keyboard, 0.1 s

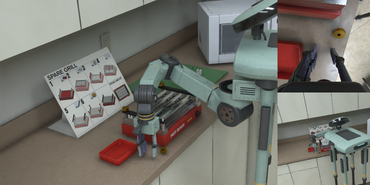R -25 865 1321, 0 100 0, 87 0 -50, 38. Base. Camera 894, -3 42 91, 100 7 0

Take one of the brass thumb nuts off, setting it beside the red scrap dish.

> d5 r9 w2 i1 e1 l1
